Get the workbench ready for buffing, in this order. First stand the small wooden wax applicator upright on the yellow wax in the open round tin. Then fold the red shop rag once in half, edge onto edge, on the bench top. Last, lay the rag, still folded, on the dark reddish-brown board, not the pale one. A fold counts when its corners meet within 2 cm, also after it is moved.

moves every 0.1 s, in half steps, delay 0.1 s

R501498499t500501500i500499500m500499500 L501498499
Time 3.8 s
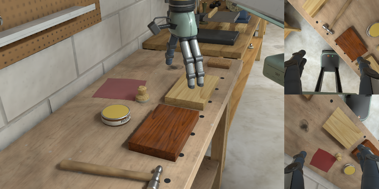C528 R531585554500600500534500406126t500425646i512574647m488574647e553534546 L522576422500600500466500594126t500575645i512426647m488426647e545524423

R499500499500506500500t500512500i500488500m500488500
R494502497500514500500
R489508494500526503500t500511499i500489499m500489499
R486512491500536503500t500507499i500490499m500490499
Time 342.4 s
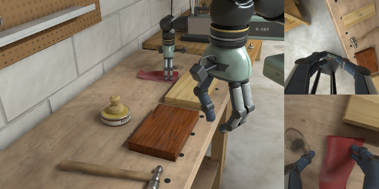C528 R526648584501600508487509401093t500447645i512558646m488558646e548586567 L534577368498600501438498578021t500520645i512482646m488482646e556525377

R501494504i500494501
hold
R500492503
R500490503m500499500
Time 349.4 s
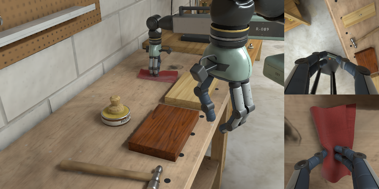C528 R510649586500600498466498406015t500482646i512514647m488514647e533587576 L534577368498600501438498578021t500520645i512482646m488482646e556525377

Ri500494500m500495500
R499502499i500494500m500495500
Ri500494500m500495500
Ri500493499m500494500
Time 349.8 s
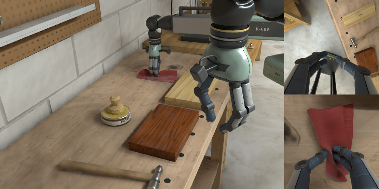C528 R510649586500600498466498406010t500483645i512510647m488509647e533587575 L534577368498600501438498578021t500520645i512482646m488482646e556525377

Ri500493499m500494500
Ri500493499m500494499
Ri500494499m500496499
Rt500503499i500498499
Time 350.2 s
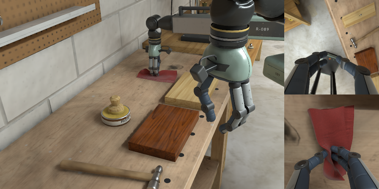C528 R510649586499600498466498406005t500482646i512505647m488504647e532587575 L534577368498600501438498578021t500520645i512482646m488482646e556525377

Rt500505499i500498499m500497499
Rt500508497i500495497m500494497
Rt500512496i500491496m500490496
Rt500514495i500490495m500490495
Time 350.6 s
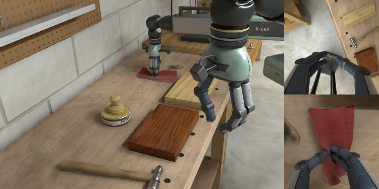C528 R510649586500600498466498406002t500484645i512503646m488503646e533587576 L534577368498600501438498578021t500520645i512482646m488482646e556525377

hold
Rm500491496
hold
hold
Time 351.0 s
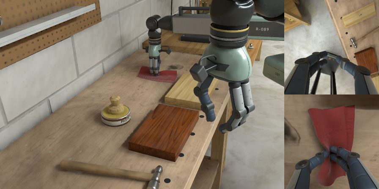C528 R510649586500600498466498406000t500485645i512503646m488502646e533587576 L534577368498600501438498578021t500520645i512482646m488482646e556525377

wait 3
R501492499
R500484497503500500500
R499476496504500499500
R499472496
R499470493
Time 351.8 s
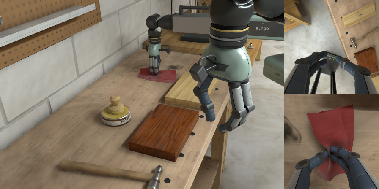C528 R510647586500600499466499406000t500485645i512503646m488502646e532584574 L533577368498600501438498578021t500520645i512482646m488482646e556525377

R499470490
R497470489
R497472489
R497480491
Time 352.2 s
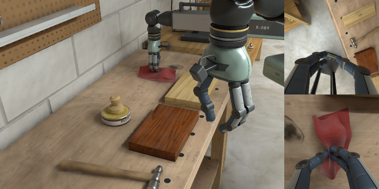C528 R510642584500600500466500406000t500485645i512503646m488502646e532580573 L533577368498600501438498578021t500520645i512482646m488482646e556525377

hold
hold
hold
hold
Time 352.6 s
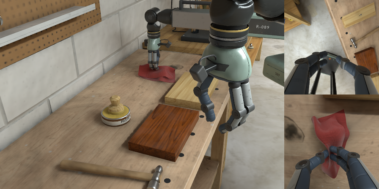C528 R509641583500600500466500406000t500485645i512503646m488502646e532579572 L533577368498600501438498578021t500520645i512482646m488482646e556525377

R500490497
R500482494
R502474493
R502472493
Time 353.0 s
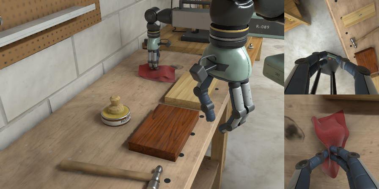C528 R509639583500600500466500406000t500485645i512503646m488502646e532578572 L533577368498600501438498578021t500520645i512482646m488482646e556525377

R500472494
R499472493
R499474493
R500474494
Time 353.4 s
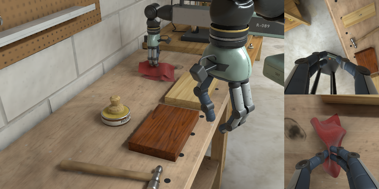C528 R509634582500600500466500406000t500485645i512503646m488502646e532574571 L533577368498600501438498578021t500520645i512482646m488482646e556525377

R502482496
hold
Rt500512495
hold
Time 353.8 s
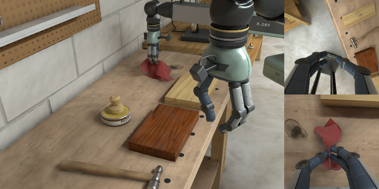C528 R509632581500600500466500406000t500485645i512503646m488502646e532572571 L533577368498600501438498578021t500520645i512482646m488482646e556525377

R500498500
hold
hold
R503506503
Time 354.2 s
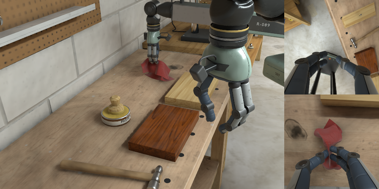C528 R509632581500600500466500406000t500485645i512503646m488502646e532572571 L533577368498600501438498578021t500520645i512482646m488482646e556525377

R503516506
R504524510
R503526511499500501500
R504524513496500501500
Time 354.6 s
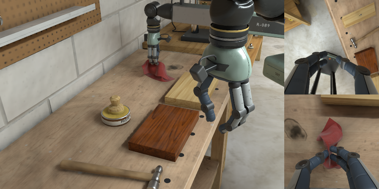C528 R510635583500600500466500406000t500485645i512503646m488502646e532575572 L533577368498600501438498578021t500520645i512482646m488482646e556525377

R504522513493500504500
R505522514490500504500
R502522514489500505500
R504520516487500504500
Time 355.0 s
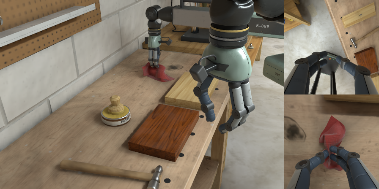C528 R510639585498600495466495406000t500485645i512503646m488502646e533579577 L533577368498600501438498578021t500520645i512482646m488482646e556525377

R504518513487500504500
R503512509
hold
hold
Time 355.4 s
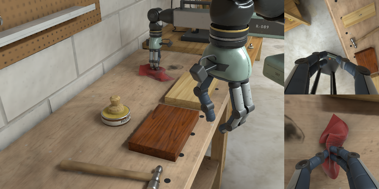C528 R510643587496599488466488407000t500485645i512503646m488502646e534581581 L533577368498600501438498578021t500520645i512482646m488482646e556525377

R501498499
hold
hold
R501504504496500501500
R503508509490500504500
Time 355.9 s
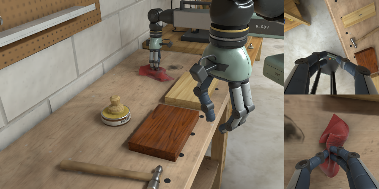C528 R511643587496599488466488407000t500485645i512503646m488502646e534582582 L533577368498600501438498578021t500520645i512482646m488482646e556525377

R504514513486500505500
R504516516486500505500
R504516516486500505500
R504514513487500507500
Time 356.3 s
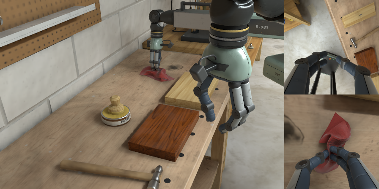C528 R511645589494598481466480408000t500485645i512503646m488502646e536585588 L533577368498600501438498578021t500520645i512482646m488482646e556525377

R503510509
hold
hold
R501498499
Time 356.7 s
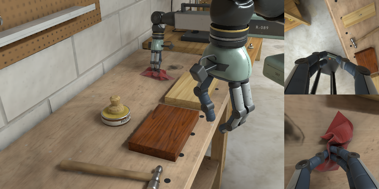C528 R511647590491597476467474409000t500485645i512503646m488502646e537587591 L533577368498600501438498578021t500520645i512482646m488482646e556525377

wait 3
R501498501t500510496i500494497m500494497
Rt500501498i500506499m500506499
R501496504t500491500i500519501m500519501
R503496506t500488501i500521501m500519501
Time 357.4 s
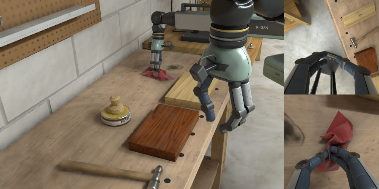C528 R511647591491597476467475409001t500486644i512505645m488504646e537587591 L533577368498600501438498578021t500520645i512482646m488482646e556525377

R503494506t500487501i500520501m500520501
R503492506499500499500t500493501i500511500
R503490503i500505500
R503488506
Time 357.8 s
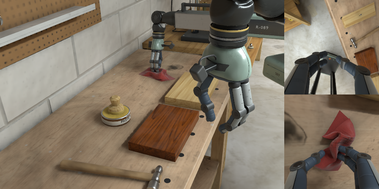C528 R512646592492597476467474409035t500473645i512525646m488524647e537586592 L533577368498600501438498578021t500520645i512482646m488482646e556525377

R503484506
R503480506
R503474503
R503470503
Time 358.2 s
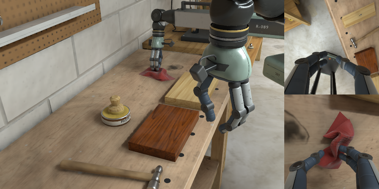C528 R512644593492597476467474409036t500472646i512526646m488526647e538584593 L533577368498600501438498578021t500520645i512482646m488482646e556525377

R503476503
R501486501
hold
hold
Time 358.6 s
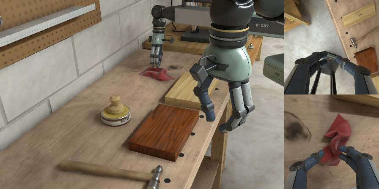C528 R512641593492597476467474409036t500472646i512526646m488526647e538581594 L533577368498600501438498578021t500520645i512482646m488482646e556525377

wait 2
R503478503500502500500
R507460507499506501500
R511450512497518503500
R514456515494530506500
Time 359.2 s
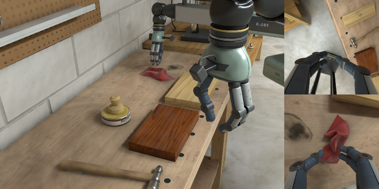C528 R513636594490596475463473411036t500472646i512526646m488526647e539577595 L533577368498600501438498578021t500520645i512482646m488482646e556525377

R514466517494538506500
R515474519493542507500
R514478520493544507500
R514480520493544507500
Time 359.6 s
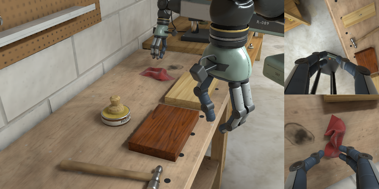C528 R515631598480595475444468423036t500472646i512526646m488526647e547574597 L533577368498600501438498578021t500520645i512482646m488482646e556525377

R512480519491544505500
R512480516491542505500
R512482513493536504500
R510486510496528504500
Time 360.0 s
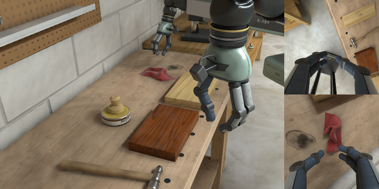C528 R517628601471593476428463441036t500472646i512526646m488526647e553572599 L533577368498600501438498578021t500520645i512482646m488482646e556525377

R506492506497516503500
hold
hold
hold
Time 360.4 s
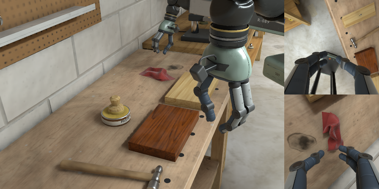C528 R518627602468592477424461447036t500472646i512526646m488526647e556572599 L533577368498600501438498578021t500520645i512482646m488482646e556525377

R485506495507498496500t500498500i500502500m500502500
R468514492514494489500
R444528484523490481500
R430536481529488475500
R420542479532488473500
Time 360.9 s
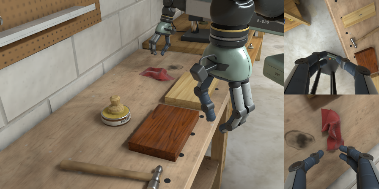C528 R512630600476596485424472441040t500471646i512528646m488528647e543573593 L534577368498600501438498578021t500520645i512482646m488482646e556525377

R421546481530488474500
R435552484526490478500
R458560488519492485500
R479562492
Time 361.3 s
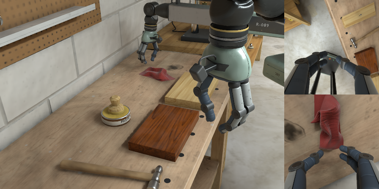C528 R499639598492600500426494433040t500471646i512528646m488528647e525580584 L533577368498600501438498578021t500520645i512482646m488482646e556525377

R493556496
R499536499
hold
R501502499
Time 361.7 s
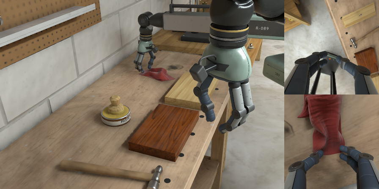C528 R497648597494600503427497432040t500471646i512528646m488528647e523586583 L533577368498600501438498578021t500520645i512482646m488482646e556525377

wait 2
R500498500
R500500500
R500502500
R500504500
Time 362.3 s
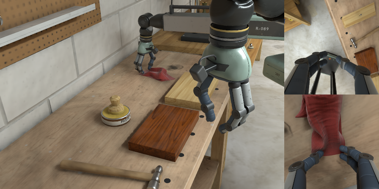C528 R498649597493600503427497432040t500471646i512528646m488528647e523587583 L533577368498600501438498578021t500520645i512482646m488482646e556525377

R500504500
hold
hold
Rt500505500i500495500m500495500
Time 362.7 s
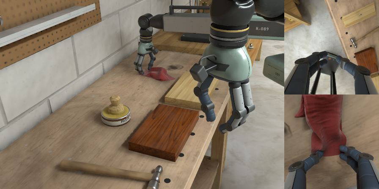C528 R498649597494600503427497432040t500471646i512528646m488528647e523587583 L534577368498600501438498578021t500520645i512482646m488482646e556525377

hold
Rt500505500m500495500
Rt500505500i500495500m500495500
R500502497t500505500i500495500m500495500
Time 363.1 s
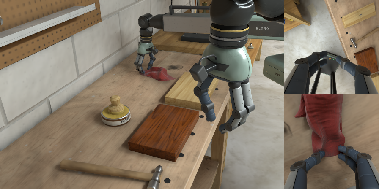C528 R498649598494600503427498432030t500476645i512523646m488523647e523587583 L534577368498600501438498578021t500520645i512482646m488482646e556525377

Rt500505500m500495500
Rt500505500i500495500m500495500
Rt500505500i500495500m500495500
Rt500505500i500495500m500495500
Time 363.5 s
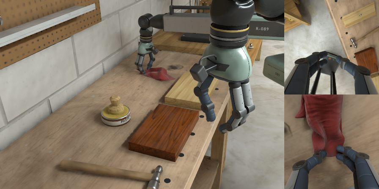C528 R498649598494600503427498432021t500480646i512519647m488517647e523587583 L534577368498600501438498578021t500520645i512482646m488482646e556525377

Rt500505500i500495500m500495500
Rt500506500i500494500m500495500
R500504500t500506500i500494500m500495500
R500504500t500501500i500493500m500494500
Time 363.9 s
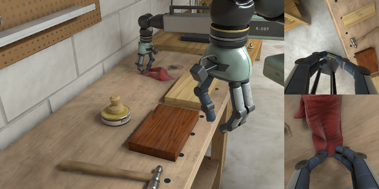C528 R498649597493600503427497432013t500484646i512516647m488513647e523587583 L534577368498600501438498578021t500520645i512482646m488482646e556525377

R500502500i500493499m500493499
Rt500500499i500492499m500493499
Ri500492499m500493499
Ri500493499m500493499
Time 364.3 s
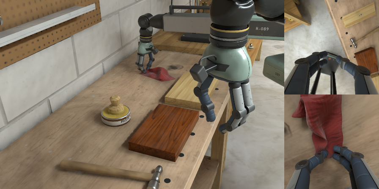C528 R497649597493600503427497432010t500483646i512510647m488508647e523587583 L534577368498600501438498578021t500520645i512482646m488482646e556525377

Ri500493499m500493499
Ri500493499m500493499
Ri500493499
Ri500496499m500498499
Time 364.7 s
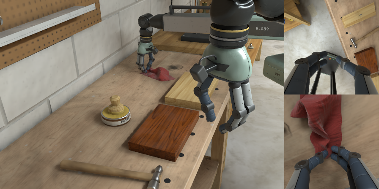C528 R497649597493600503427497432005t500482646i512505648m488503647e523587583 L534577368498600501438498578021t500520645i512482646m488482646e556525377

Rt500507498i500495498m500495498
Rt500512496i500492496m500492496
Rt500515494i500489494m500489494
hold
R501502499t500512495m500490495
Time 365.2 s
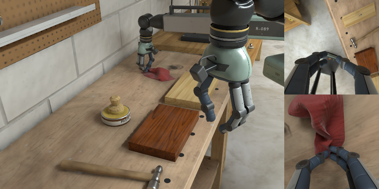C528 R497649598493600503427497432000t500486645i512502646m488502646e523587583 L533577368498600501438498578021t500520645i512482646m488482646e556525377

hold
hold
R500480500
R500460500
R500444500
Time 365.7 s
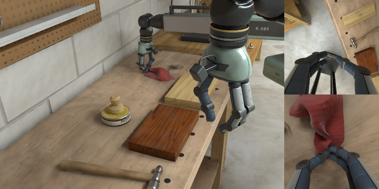C528 R497647598493600503427497432000t500486645i512502645m488502646e523585583 L533577368498600501438498578021t500520645i512482646m488482646e556525377

R501444499
R501460499
hold
hold
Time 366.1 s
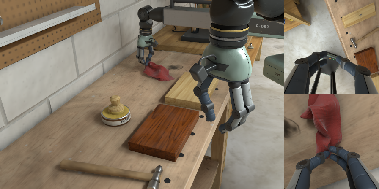C528 R498640597493600503427497432000t500486645i512502645m488502646e524579583 L533577368498600501438498578021t500520645i512482646m488482646e556525377

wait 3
R499486496501506501500 L497502520500506506500t500510500i500490500m500490500
R499472490500516503500 L492504546498510510500
R499452484498526507500 L487508582500518517500
R499440482497536508500 L482512606501524521500t500503500
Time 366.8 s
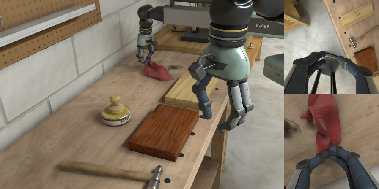C528 R497637597493600504423497436000t500486645i512502645m488502646e524576582 L532578373495600500441497580036t500527645i512474646m488474646e558526383

R498432480498540510500 L478514620501528524500i500499500
R496428479498542510500 L478516625499530525500
R498428477498542510500 L478514625501530527500
R498428477495544510500 L478516625501530527500
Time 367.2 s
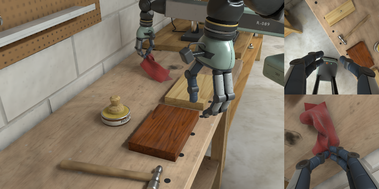C528 R497626593488599505411491456000t500487645i512502645m488502646e527566578 L528581393481598502456490589040t500529645i512472646m488472646e563531400

R498430474495544510500 L477516624501530527500
R498430472498542510500 L478516625501530527500
R495432466498542510500 L478516625501530527500
R494432462498542510500 L478518625501530527500
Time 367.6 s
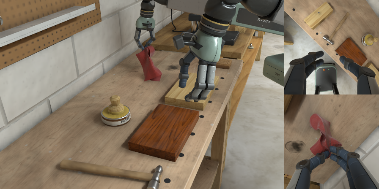C528 R496614589483598507403485481000t500487645i512502645m488502646e529557573 L524584415466594507475484595040t500529645i512472646m488472646e568536417

R494434456498544510500 L480520624501530527500
R494436450497542508500 L483522624501530527500
R492438442497542511500 L487524623501528527500
R490442437497542511500 L491528624501528527500
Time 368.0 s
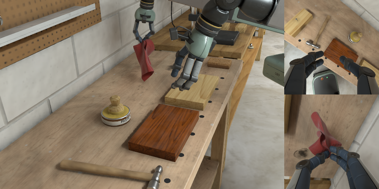C528 R495603581480597510402479507000t500487645i512502645m488502646e530548564 L520587438454587514495482598040t500529645i512472646m488472646e572543431

R488444426498542510500 L492532626501528527500
R488446420497544508500 L495534623499530525500
R485446415497544508500 L498538623499530525500
R487448413497544511500 L501540620499528525500
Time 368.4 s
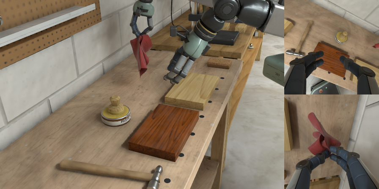C528 R492593569477596515409474532000t500487645i512502645m488502646e529541551 L518593460444580523515483597040t500529645i512472646m488472646e577552445

R485450412497542511500 L504544620501528524500
R487452416498540510500 L508546619501528524500
R488458429498534507500 L508546619501528524500
R492468445497526506500 L508546619501528524500
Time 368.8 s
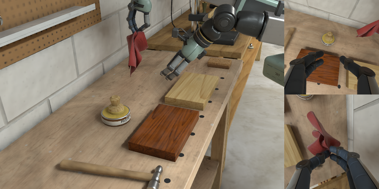C528 R490585555476595519421469554000t500487645i512502645m488502646e528534536 L518601482437571532534487593040t500529645i512472646m488472646e581563457

R495482469498516504500 L508546619501528524500
R499490484 L508548619501528524500
L510548618501528524500
L508546613501526524500
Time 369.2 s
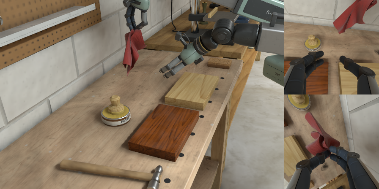C528 R489582549475595521428468561000t500487645i512502645m488502646e527533532 L520609503434562543550493586040t500529645i512472646m488472646e584574469

L507538595499522520500
L507528571501516516500
L505514540
L502506517501504504500
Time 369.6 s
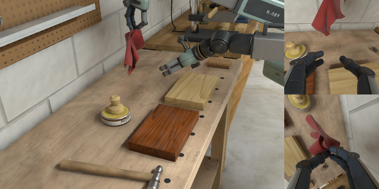C528 R489582549475595521428468561000t500487645i512502645m488502646e527533532 L521615519433554551561500579040t500529645i512472646m488472646e584582477

hold
hold
hold
hold
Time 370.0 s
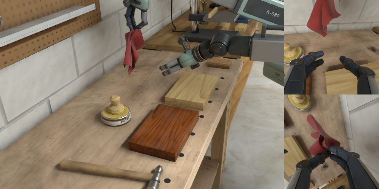C528 R489582549475595521428468561000t500487645i512502645m488502646e527533532 L521616520433553552562500579040t500529645i512472646m488472646e584583478

hold
R500498497
hold
hold
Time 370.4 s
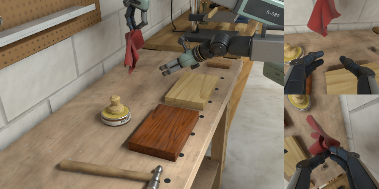C528 R489582549475595521428468561000t500487645i512502645m488502646e527533532 L521616520433553552562500579040t500529645i512472646m488472646e584583478

hold
hold
hold
hold
